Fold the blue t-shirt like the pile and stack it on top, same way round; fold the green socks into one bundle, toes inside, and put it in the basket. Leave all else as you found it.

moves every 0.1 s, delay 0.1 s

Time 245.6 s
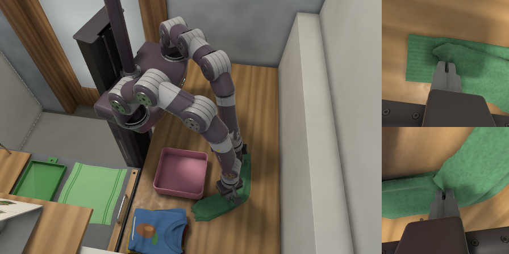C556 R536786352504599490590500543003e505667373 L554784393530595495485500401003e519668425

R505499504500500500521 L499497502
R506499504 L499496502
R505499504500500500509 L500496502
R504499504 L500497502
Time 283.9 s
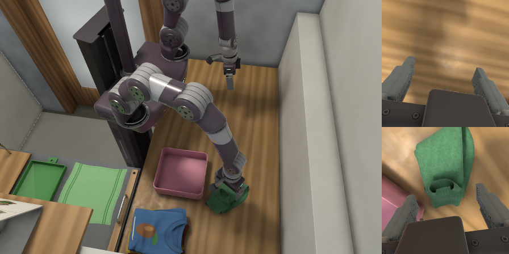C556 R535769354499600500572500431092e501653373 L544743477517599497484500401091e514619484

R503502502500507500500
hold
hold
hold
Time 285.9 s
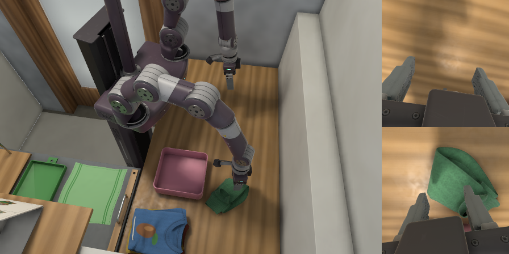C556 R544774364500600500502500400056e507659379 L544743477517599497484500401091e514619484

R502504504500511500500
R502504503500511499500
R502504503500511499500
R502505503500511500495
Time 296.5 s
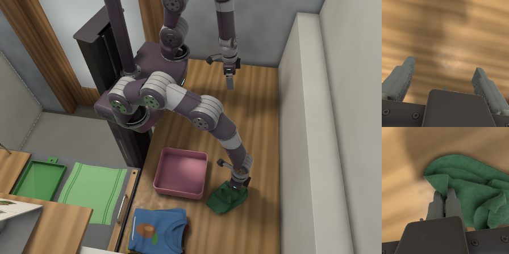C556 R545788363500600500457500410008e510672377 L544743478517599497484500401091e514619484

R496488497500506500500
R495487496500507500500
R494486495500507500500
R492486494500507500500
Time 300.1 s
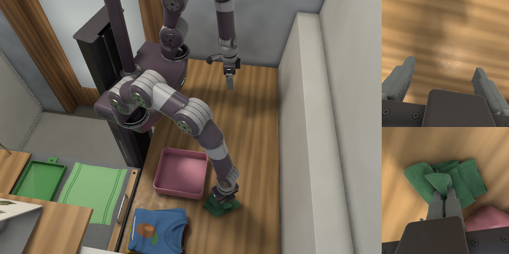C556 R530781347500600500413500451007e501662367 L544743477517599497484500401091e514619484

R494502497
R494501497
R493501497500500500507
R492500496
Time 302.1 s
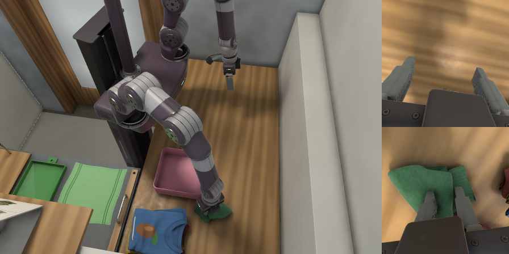C556 R516782338500600500412500452038e493662359 L544743477517599497484500401091e514619484

R499483501500500500507
R499482500
R499484501500500500508
R500488501
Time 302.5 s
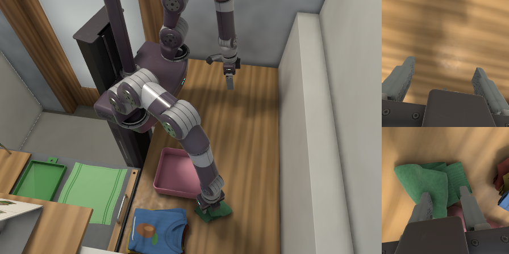C556 R516776338500600500412500452045e492657360 L544743477517599497484500401091e514619484

R502491502500500500509
R503492503
R504492504500500500509
R506493505
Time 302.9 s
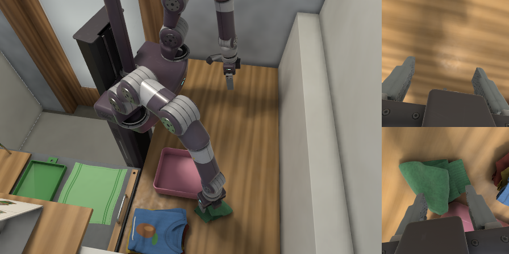C556 R517772339500600500412500452071e491654361 L544743477517599497484500401091e514619484

R508494506500500500511
R509495506
R510496507500500500512
R511497508
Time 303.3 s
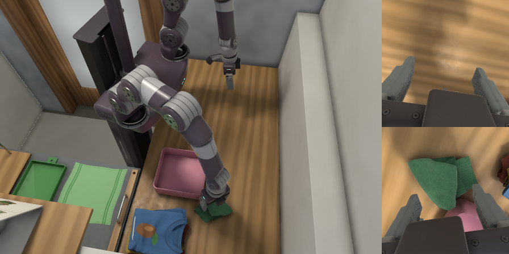C556 R521770341500600500412500452093e493652364 L544743477517599497484500401091e514619484

R510498508
R506498506
hold
hold
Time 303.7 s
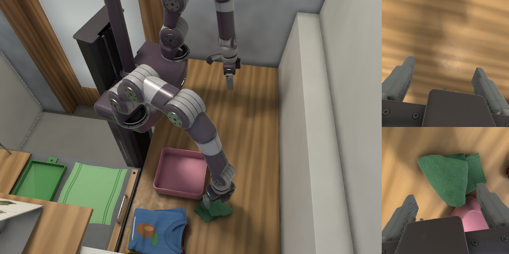C556 R524769343500600499412500452094e495652366 L544743477517599497484500401091e514619484

hold
hold
R499502502500495501491
R499504504499490503482
R499504505498488503500
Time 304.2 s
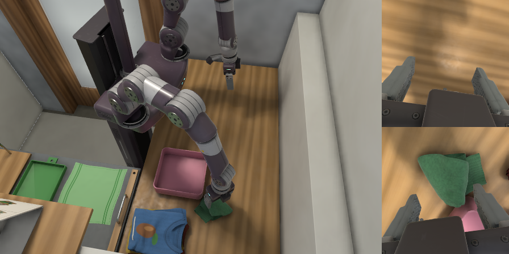C556 R524770344499600500415499447075e495653366 L544743477517599497484500401091e514619484

R499504505497489503492
R498505505497490503500
R498506504498491502495
R499506504498492502500
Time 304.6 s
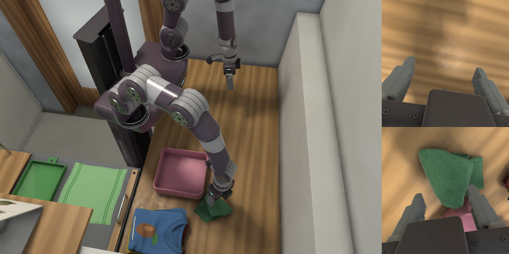C556 R524772346495600495425493435063e497654368 L544743477517599497484500401091e514619484

R499506503498493502497
R499506502499495501500
R499506502499496500500
R499506501499497500500
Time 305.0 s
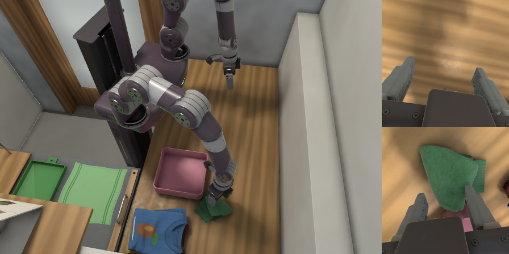C556 R524775347493600493431490428060e499657369 L544743477517599497484500401091e514619484

R500507500
R500507500499499501500
R499507500499499501497
R499508501500499500500
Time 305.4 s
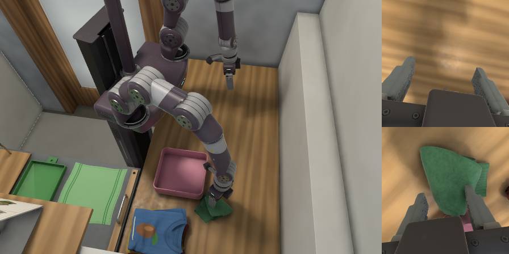C556 R524779347492599491433488426060e500659369 L544743477517599497484500401091e514619484

R499508501500499500500
R499508500
R499509500499499500500
R499509500
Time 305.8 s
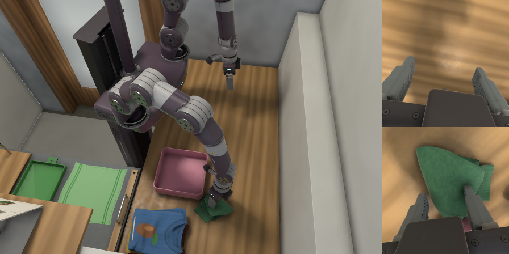C556 R524782347492599491434488426057e501663369 L544743477517599497484500401091e514619484

R500509501
R500509501
R499509500
hold
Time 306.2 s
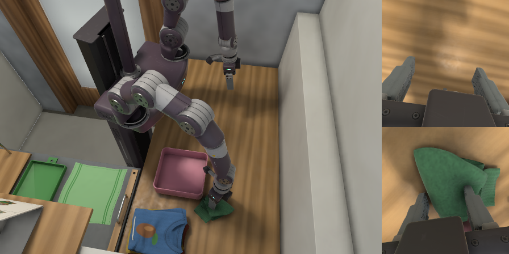C556 R524786347492599490435487425057e502666369 L544743478517599497484500401091e514619484

R499504501
hold
hold
R498503500
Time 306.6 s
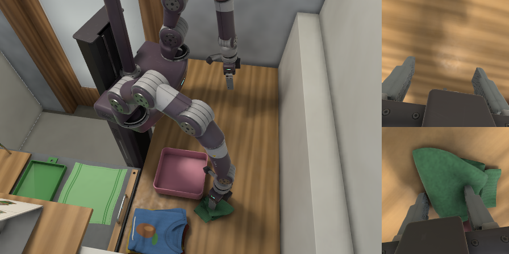C556 R524787347492599490435487425057e502667369 L544743478517599497484500401091e514619484

R497502499501499499493
R497502498
R497503498501500500488
R497503499
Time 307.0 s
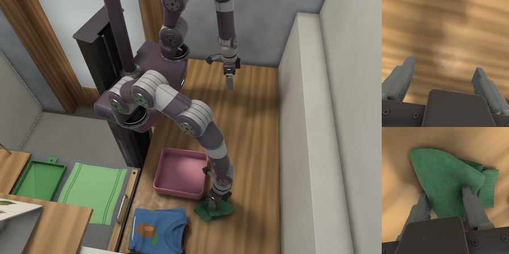C556 R523787346492599490435487425044e502667368 L544743478517599497484500401091e514619484

R497503500501500499493
R497503499
R497503499501500500493
R497503499
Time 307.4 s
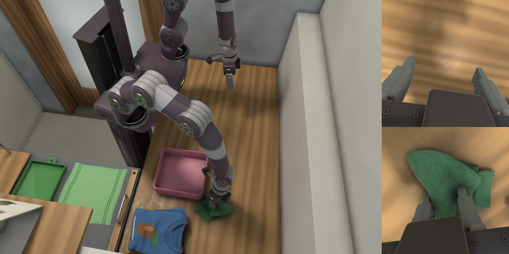C556 R523787345492599490435487425033e502667368 L544743478517599497484500401091e514619484

R497504499501500499492
R497504499
R497504499501500500492
R497504499
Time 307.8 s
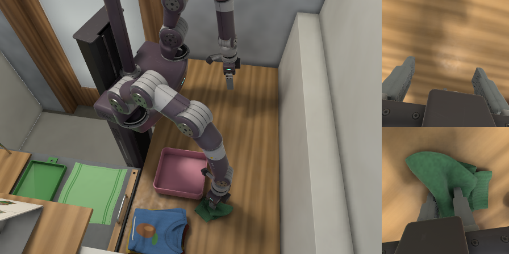C556 R522787345492599490435487425026e501667367 L544743478517599497484500401091e514619484

R497504499501500500490
R496504498
R496504498501501500492
R496504498
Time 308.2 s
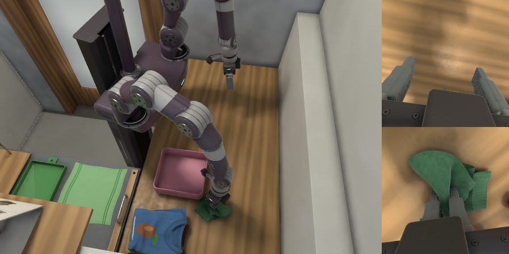C556 R522786344492599490435488425014e501667367 L544743478517599497484500401091e514619484

R495504498500500500493
R496504498500500500493
R497504500500500500494
R497504500
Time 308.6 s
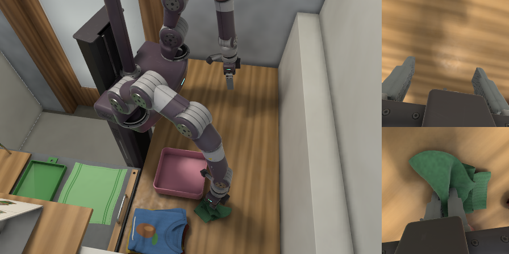C556 R521786343492599490435488425013e500667366 L544743478517599497484500401091e514619484

hold
hold
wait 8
R497502500501500500500
R496499500
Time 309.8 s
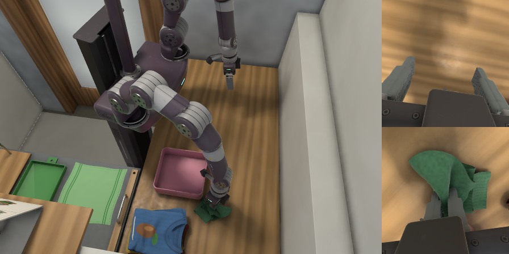C556 R521786343492599490435488425013e500666366 L544743478517599497484500401091e514619484

R496497499502500500500
R496495499502500499500
R497492499
R497490499501500499500
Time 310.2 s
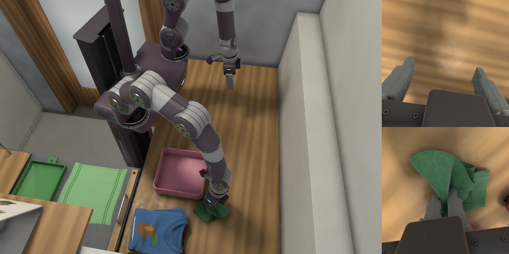C556 R521784343493599492435490425013e499665365 L544743477517599497484500401091e514619484

R497489498502500498500
R498487498502500498500
R498485498503500498500
R497483497503501498500
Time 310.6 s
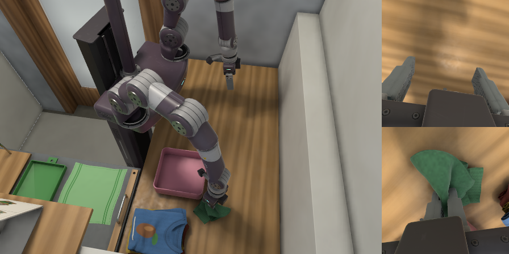C556 R520780342496600495434493425012e497660364 L544743477517599497484500401091e514619484

R496483497503501497500
R497482497503501498500
R497482498502502498500
R497482500501502499500
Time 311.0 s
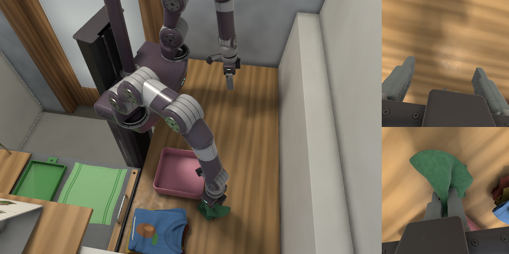C556 R519772341499600499433499426012e494654363 L544743477517599497484500401091e514619484

R497482501501502500500
R496482502501502500500
R496482503500503500500
R496482505500504500500
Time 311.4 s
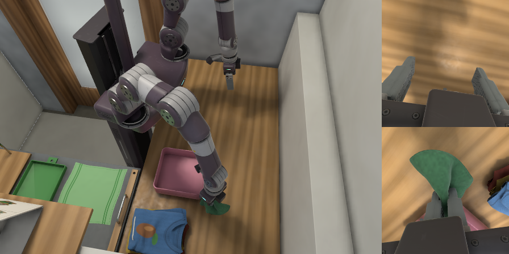C556 R518765341500600500431500428012e491648364 L544743477517599497484500401091e514619484

R497482506500504500500
R496483507501505500500
R496482508501505500500
R496481509500506500500
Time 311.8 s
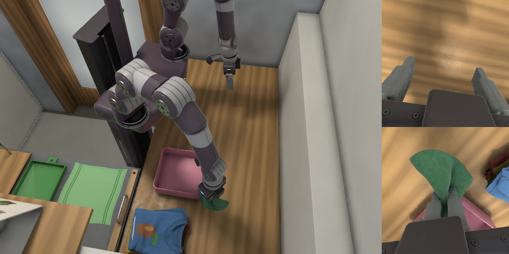C556 R516757343500600500426500433012e488642367 L544743477517599497484500401091e514619484

R496482510500506500500
R496483510501506500500
R497489507
hold
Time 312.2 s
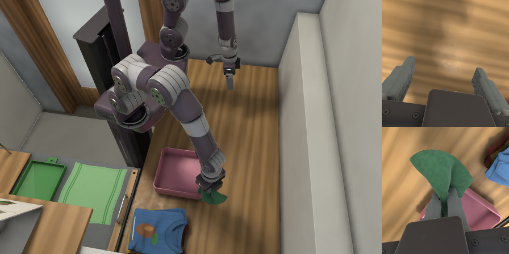C556 R515750347500600500421500439012e485635371 L544743478517599497484500401091e514619484

hold
hold
hold
hold
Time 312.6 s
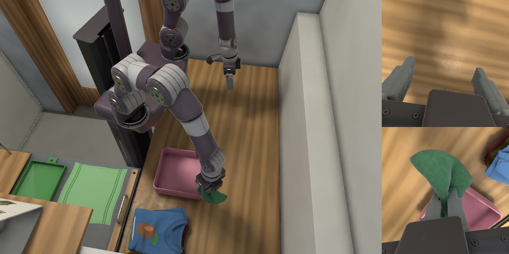C556 R515750347500600500420500439012e484635372 L544743477517599497484500401091e514619484

hold
hold
hold
hold
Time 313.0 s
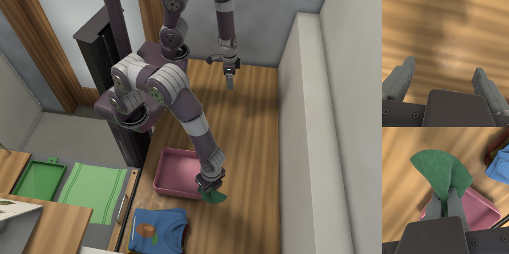C556 R515750347500600500420500439012e484635372 L544743477517599497484500401091e514619484

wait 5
R498498502500502500500
R493498509499505500500
R487497517499509501500
R483497522499511502500
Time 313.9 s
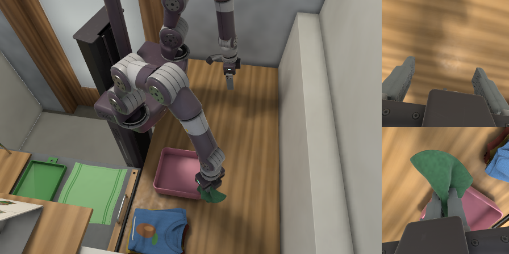C556 R514750349500600500419500442012e484634373 L544743477517599497484500401091e514619484

R483498522499511502500
R483499520500511502500
R483499519500511502500
R483499519500511502500
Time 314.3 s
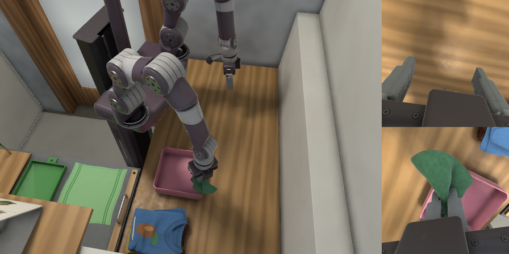C556 R507749357497600498410496456012e481630378 L544743478517599497484500401091e514619484

R484499519499511502500
R484499519499511503500
R484499518500510503500
R483500517500511503500
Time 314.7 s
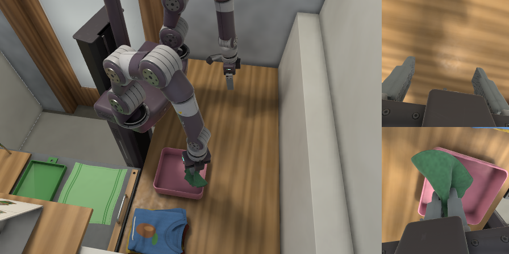C556 R500749365493600497405493471012e479628382 L544743477517599497484500401091e514619484

R483501517500512503500
R482502518500512503500
R482502518500512503500
R482504518500512504500
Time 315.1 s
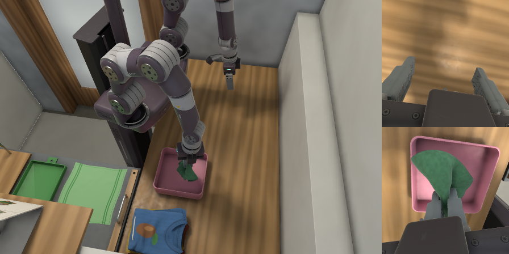C556 R493749373488599498402488487012e478627386 L544743477517599497484500401091e514619484

R482505517501512504500
R484505515501511504500
R486506513500509503500
R488506510500507503500
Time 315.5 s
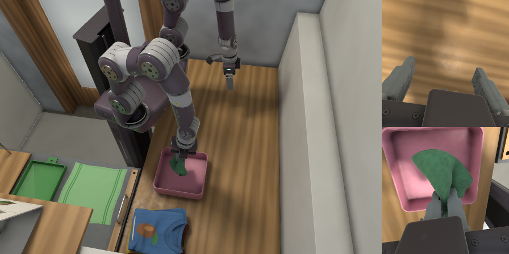C556 R487751379483599500401483502012e478628388 L544743478517599497484500401091e514619484

R490507508501506502500
R493509505501504502500
R494511503500503502500
R495513501500502502500
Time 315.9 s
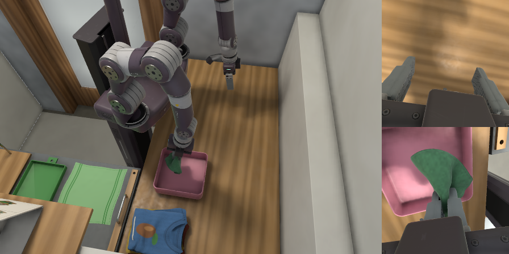C556 R482755383479598503403479512012e480631388 L544743478517599497484500401091e514619484

R496515501500502501500
R497517501500502501500
R497517501
R498516501
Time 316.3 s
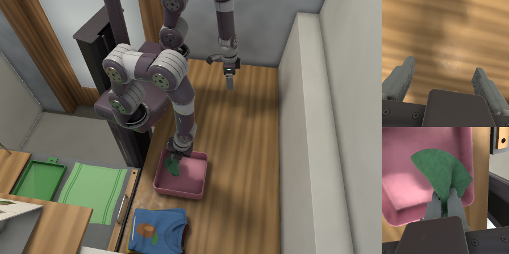C556 R481761383477597503404477514012e484637386 L544743478517599497484500401091e514619484

R498515501500501500500
R500514500
R501513500
R503512500
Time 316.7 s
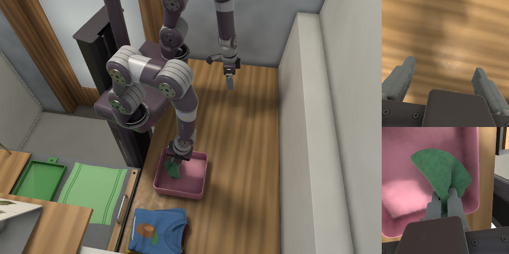C556 R480769384476597504404476515012e488643384 L544743478517599497484500401091e514619484

R504511500
R506510499
R506510499
R506510499
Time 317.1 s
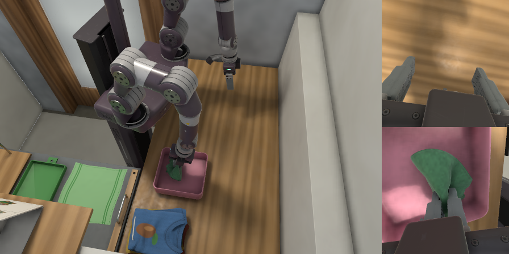C556 R482774383476597504404476515012e491649384 L544743478517599497484500401091e514619484

R506509499
R506508499
R506508499
R506508499
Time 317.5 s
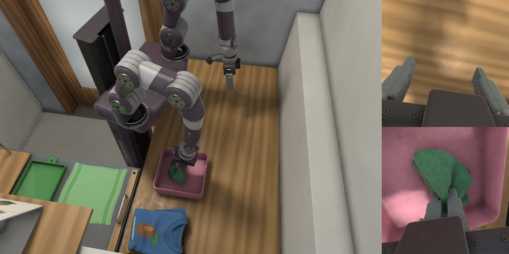C556 R485778383476597504404476515012e494653383 L544743477517599497484500401091e514619484

R507507499
R507506499
R506506499
R506505499
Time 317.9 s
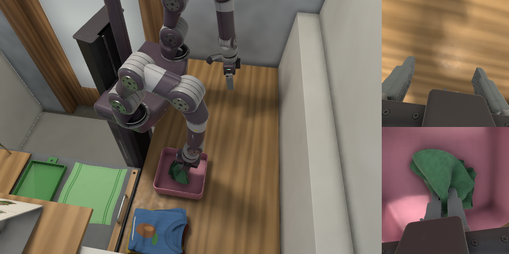C556 R488782382476597504404476515012e496656383 L544743478517599497484500401091e514619484

R506505500
R505503500
hold
hold
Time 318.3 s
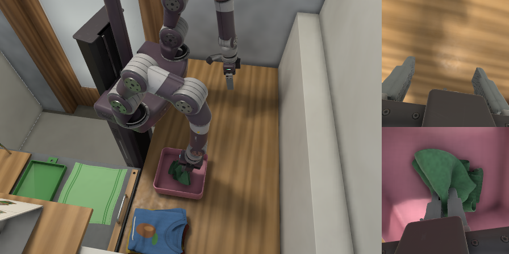C556 R491784382476597504404475515012e498659383 L544743478517599497484500401091e514619484

hold
hold
R500501500500500500510
R501501499
R502501499
